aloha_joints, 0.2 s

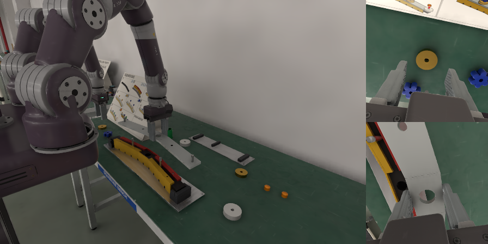R joints -21 28 23 106 0 23 -69, 389 -57 111, 0 -1 -100, 100 0 0, 48. L joints 36 29 33 99 1 20 -36, 345 401 73, 0 -1 -100, 1 -100 1, 62. Torso joints 734. Base. Camera -29 -652 453, 63 69 -37, 74 -67 2
[0.629, 0.504, 0.573, 1.721, 0.013, 0.350, -0.633, 0.66, -0.367, 0.489, 0.405, 1.854, -0.006, 0.393, -1.200, 0.51, 0.734, 0.000, 0.000, 0.000]

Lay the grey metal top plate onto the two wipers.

[0.623, 0.501, 0.574, 1.725, 0.007, 0.347, -0.622, 0.66, -0.359, 0.488, 0.404, 1.855, 0.004, 0.397, -1.215, 0.40, 0.734, -0.002, 0.002, -0.001]
